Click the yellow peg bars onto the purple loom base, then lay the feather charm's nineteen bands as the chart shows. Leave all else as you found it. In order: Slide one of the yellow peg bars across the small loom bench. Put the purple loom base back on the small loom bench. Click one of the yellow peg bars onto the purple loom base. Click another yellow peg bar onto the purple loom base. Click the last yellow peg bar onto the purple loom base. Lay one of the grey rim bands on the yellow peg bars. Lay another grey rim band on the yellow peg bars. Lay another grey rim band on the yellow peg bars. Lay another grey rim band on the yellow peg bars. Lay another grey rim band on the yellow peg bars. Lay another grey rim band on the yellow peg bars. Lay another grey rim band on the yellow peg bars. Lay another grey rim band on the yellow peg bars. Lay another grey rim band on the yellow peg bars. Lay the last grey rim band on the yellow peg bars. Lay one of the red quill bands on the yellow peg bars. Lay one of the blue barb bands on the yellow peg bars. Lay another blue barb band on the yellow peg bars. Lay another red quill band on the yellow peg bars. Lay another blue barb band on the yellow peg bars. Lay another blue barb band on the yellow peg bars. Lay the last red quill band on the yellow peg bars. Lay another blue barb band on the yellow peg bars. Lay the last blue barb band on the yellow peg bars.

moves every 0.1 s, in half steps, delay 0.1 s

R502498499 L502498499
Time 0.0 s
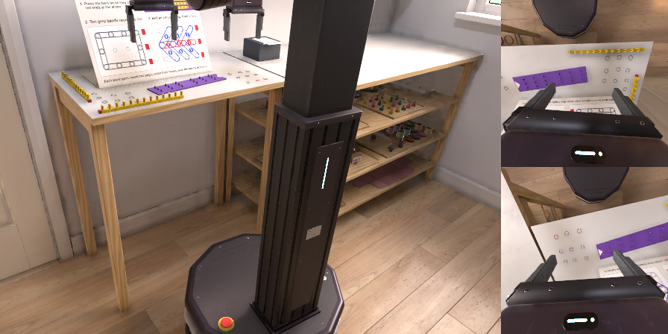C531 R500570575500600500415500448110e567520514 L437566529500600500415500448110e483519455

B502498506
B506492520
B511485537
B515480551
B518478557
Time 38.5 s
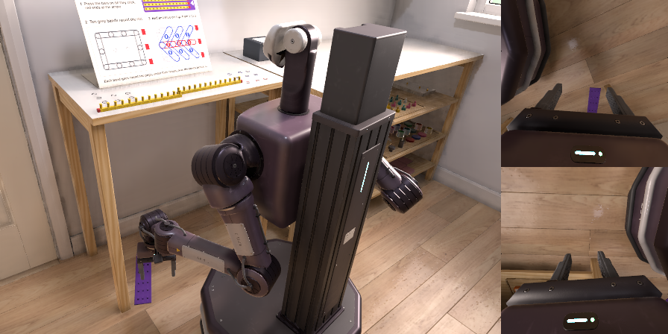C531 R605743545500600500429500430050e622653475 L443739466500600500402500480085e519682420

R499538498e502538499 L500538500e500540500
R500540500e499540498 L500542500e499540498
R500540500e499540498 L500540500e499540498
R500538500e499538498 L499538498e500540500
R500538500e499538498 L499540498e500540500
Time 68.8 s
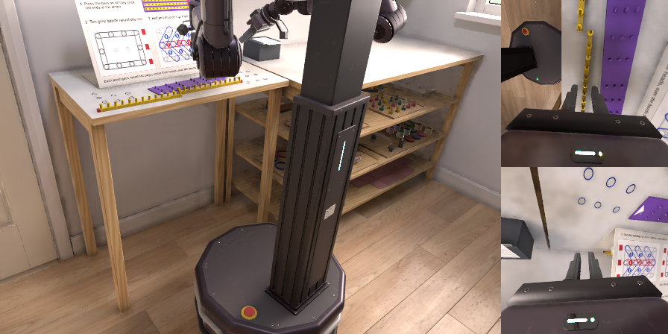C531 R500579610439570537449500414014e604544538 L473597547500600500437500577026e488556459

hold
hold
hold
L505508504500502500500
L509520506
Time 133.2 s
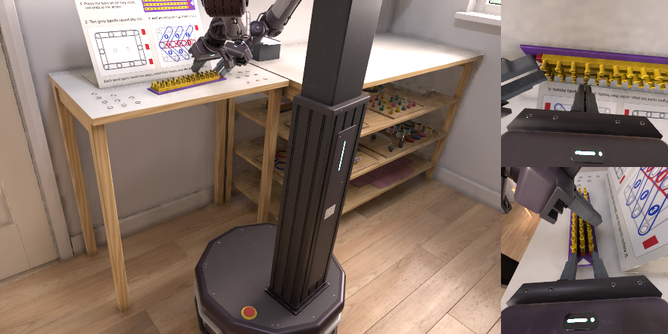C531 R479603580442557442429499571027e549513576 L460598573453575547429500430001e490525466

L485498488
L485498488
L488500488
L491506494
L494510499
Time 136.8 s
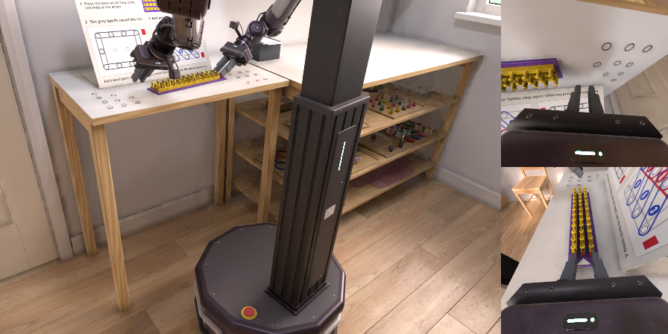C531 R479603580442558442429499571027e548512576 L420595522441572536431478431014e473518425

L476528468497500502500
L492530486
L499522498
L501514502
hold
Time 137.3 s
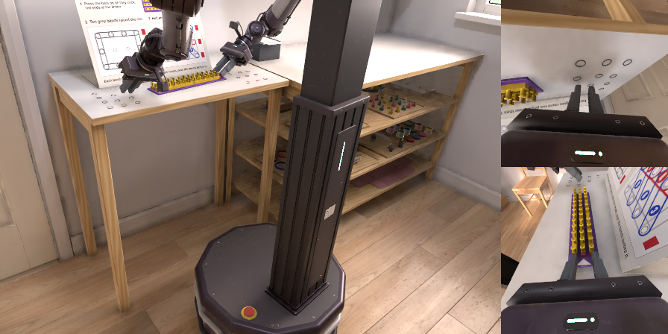C531 R479603580442557442429499571027e548512576 L416601518441572535431477432014e473518425

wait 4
L503500501
hold
hold
L501500502
hold
L501498502498500501495
hold
hold
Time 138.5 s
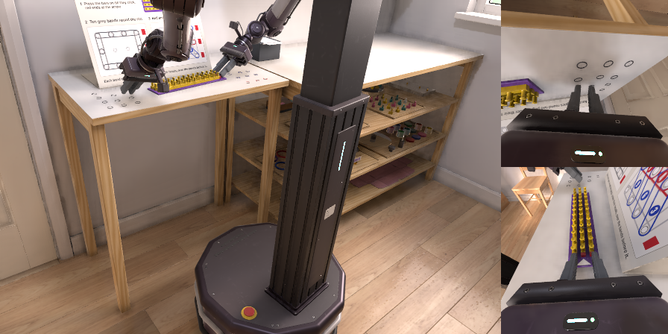C531 R479603580442558442429499571027e548512576 L417601518440572535431476432014e473518426

hold
hold
hold
L500506500
L500512500
L501512502
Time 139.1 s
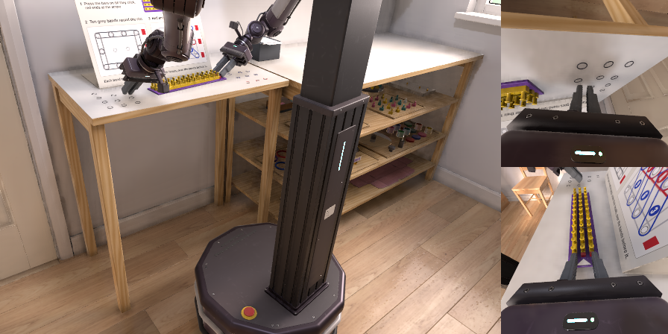C531 R479603580442558442429499571027e548512576 L416602518440572535431476432008e473518426

L503508501502500499500
L504506502506500494500
L504504502512500488500
L503502501517500485500
L500502500517500482500
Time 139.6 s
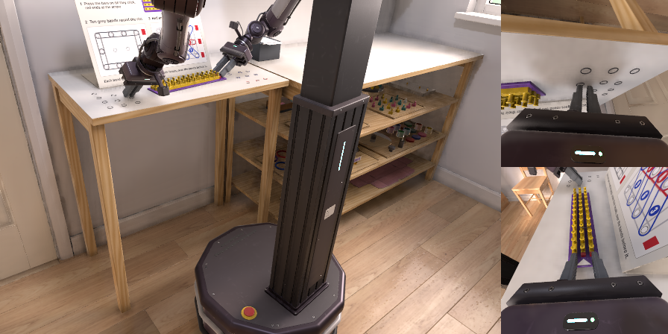C531 R479603580442557442429499571027e548512576 L417604519446574541430487430008e473517425

L500504500516500483500
L500502500513500487500
L502502499
hold
hold
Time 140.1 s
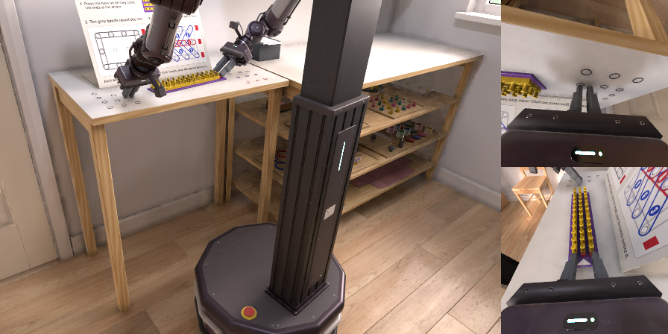C531 R479603580442558442429499571027e548512576 L417604518453574548429500429008e472516422

L501502502500500500497
hold
hold
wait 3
L501488502
L505470504
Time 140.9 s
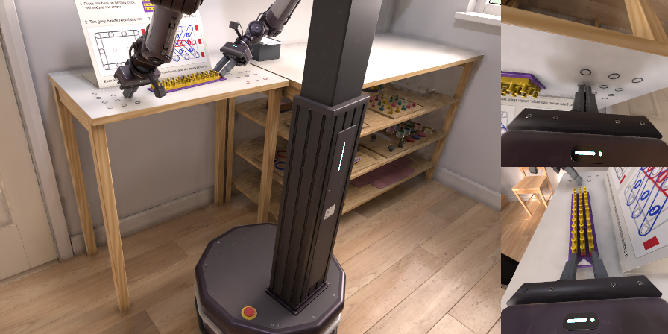C531 R479603579442558442429499571027e548512576 L417604518453574547429500429001e473516421

L514448515
L530440529
L548452550e509508511
L562468565
L569484573
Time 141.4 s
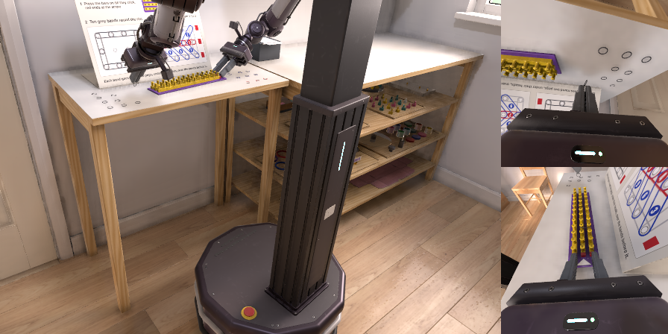C531 R479603579442558442429499571027e548513576 L425592526453574548429500430001e475517423

L573492577
L573496577
L575498576
L574498574
L574498574
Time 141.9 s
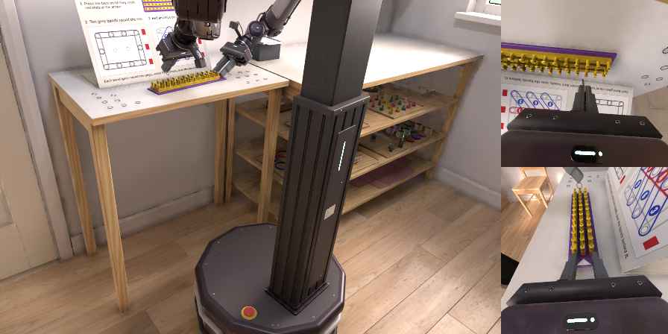C531 R479603580442557442429499571027e548513576 L445590547453574548429500429001e484524440

L575498576e526512576
L571498574
L561500564
L549502549
L531504530
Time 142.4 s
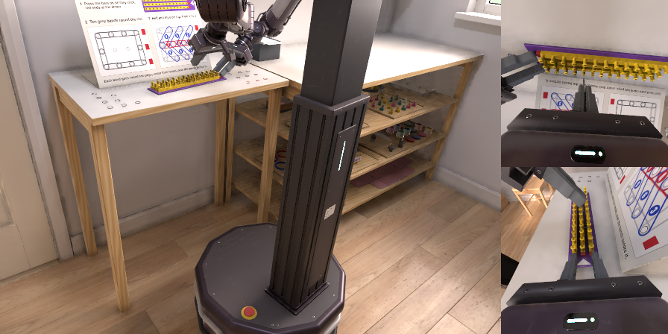C531 R479603580442557442429499571027e549513575 L464590566453574547429500429001e491525459

L514504515
hold
hold
L499500498
hold
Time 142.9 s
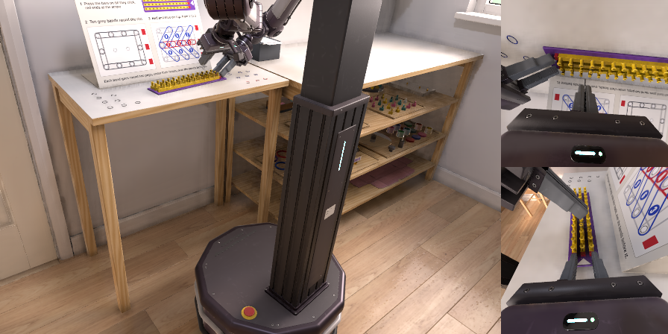C531 R479603580442557442429499571027e549513576 L467590569453574548429500429001e492525462

hold
hold
L498502497
hold
hold
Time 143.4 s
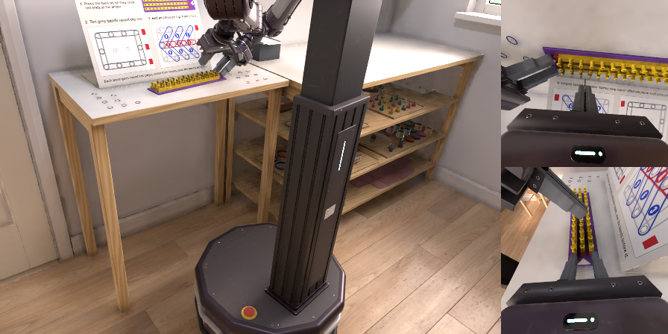C531 R479603580442557442429499571027e549513576 L467591569453574548429500429001e492525461

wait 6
L499510498
L499522498500502500500
L498518501
hold
L500502500
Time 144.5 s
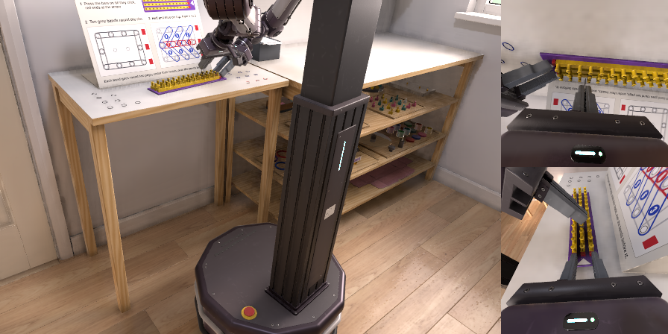C531 R479603580442557442429499571027e549513576 L467594569453574548429500430001e492525462

hold
L499504498
hold
L499504498
L498504497
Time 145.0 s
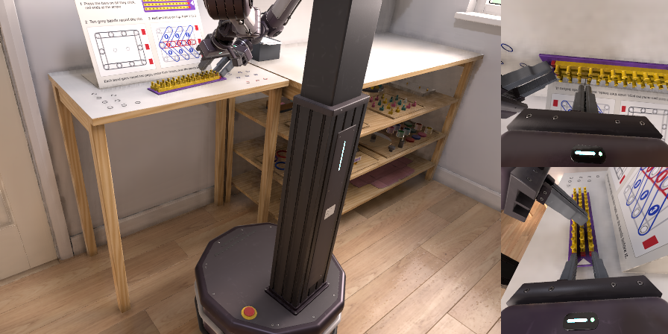C531 R479603580442557442429499571027e549513576 L467595569453574548429500430001e492525462

L493502493
L489500490
L489502490
L492504491
L494506494
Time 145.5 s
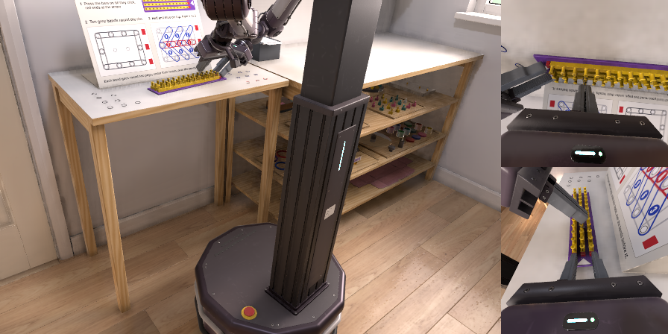C531 R479603580442557442429499571027e549513576 L465595567453574548429500430001e491525460

L495508496
L499506494
L502504492
L500502496
L495502503
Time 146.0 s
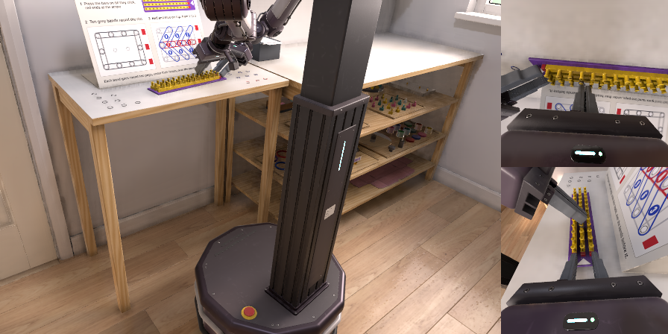C531 R479603580442557442429499571027e549513576 L464597566453574548429500430001e491525459

L491500505
hold
L499500494
L502500485
L508504486
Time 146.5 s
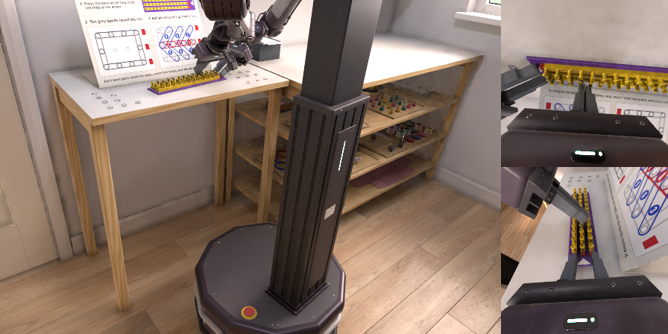C531 R479603580442557442429499571027e549513576 L463597566453574548429500430001e491525458

L512506493
L516500499
L518492503
L519492505
L517496504
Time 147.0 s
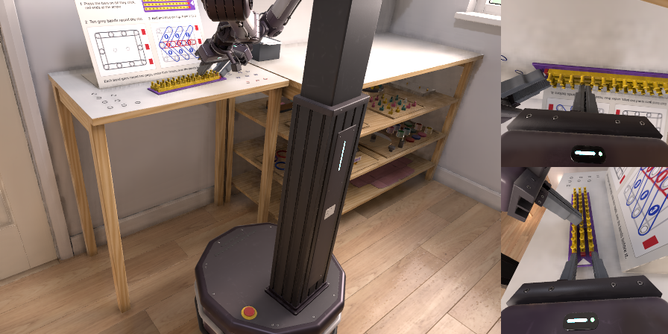C531 R479603580442557442429499571027e549513576 L467597565453574548429500430001e493525459

L516498499
L517498494
L517500489
L516502488
L509504492
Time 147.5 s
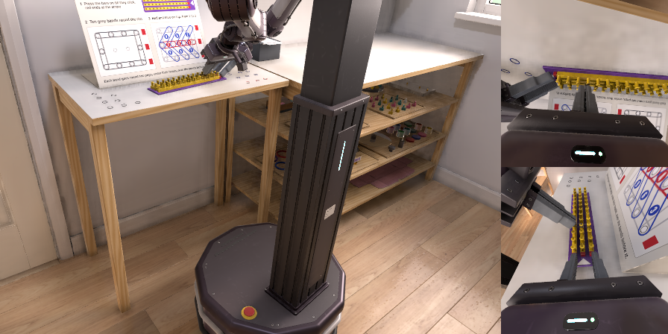C531 R479603580442557442429499571027e549513576 L471597564453574548429500430001e495525458

L501506497
L496508498e489500502
L496510493
L495510491
L494506490
